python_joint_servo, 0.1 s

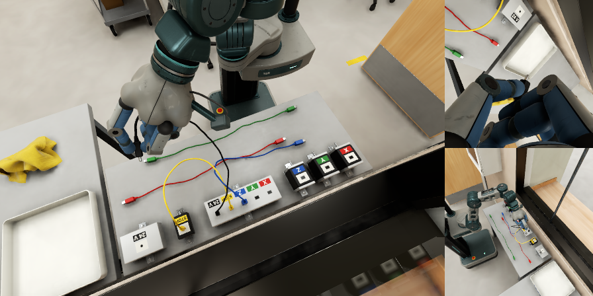R joints 60 -48 11 76 62 54 11, 505 -427 372, 20 -58 -79, 0 -81 59, 7, tips 0 -3 155, -17 0 122, 0 23 160, 23 0 94. Torso joints 517. Base. Camera 692 -316 717, -38 7 -92, 27 96 -4
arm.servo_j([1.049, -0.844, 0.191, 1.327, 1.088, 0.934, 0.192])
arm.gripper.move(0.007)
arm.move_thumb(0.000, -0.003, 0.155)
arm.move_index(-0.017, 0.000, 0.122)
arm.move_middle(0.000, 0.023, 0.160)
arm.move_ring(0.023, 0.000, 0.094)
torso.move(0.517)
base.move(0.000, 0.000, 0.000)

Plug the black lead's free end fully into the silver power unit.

arm.servo_j([1.010, -0.693, 0.221, 1.185, 1.001, 1.005, -0.175])
arm.gripper.move(0.000)
arm.move_thumb(0.000, 0.012, 0.145)
arm.move_index(-0.025, 0.000, 0.108)
arm.move_middle(0.000, 0.000, 0.148)
arm.move_ring(0.023, 0.000, 0.098)
